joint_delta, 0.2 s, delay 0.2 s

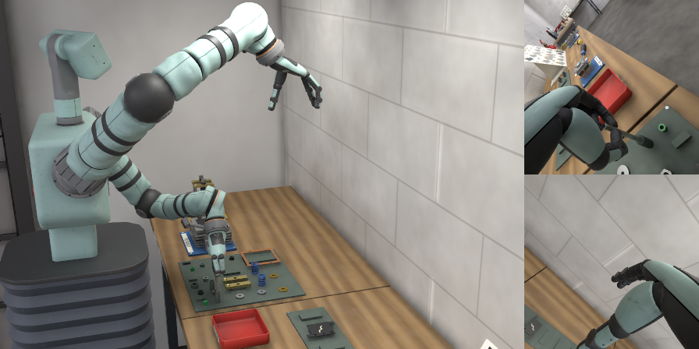R joints 130 79 -96 89 -106 95 -172, 484 -285 1464, 0 0 -100, 100 0 0, 81, tips 13 -10 103, 18 89 104, 3 90 105. L joints 29 12 -45 101 75 -91 -2, 329 -62 968, 0 -1 -100, -2 100 -1, 0, tips 15 -29 90, 16 -44 92, 5 -37 60. Torso joints 406. Base. Camera 85 -1639 1756, 22 93 -30, 97 -24 -3

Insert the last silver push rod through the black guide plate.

L508504501514510487520500t500497499i500504499m500500499 B500500500
